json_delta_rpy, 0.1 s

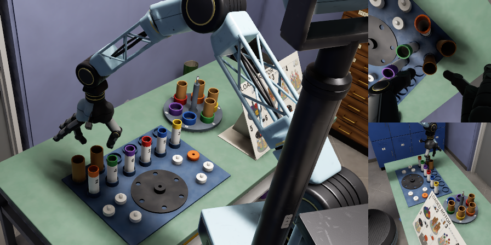R 671 428 1003, 0 0 -100, 37 93 0, 67, tips 0 -47 175, 30 124 157, 0 44 178, -30 125 157. Camera -465 525 2007, 74 -26 -62, -25 -96 10

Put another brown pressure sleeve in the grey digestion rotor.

{"arm": {"position": {"x": -0.3, "y": 0.9, "z": -10.2}, "grip": 0.38, "thumb": {"thumb_x": 0.0, "thumb_y": 1.1, "thumb_z": 0.0}, "middle": {"middle_x": 0.0, "middle_y": -1.3, "middle_z": 0.0}}}
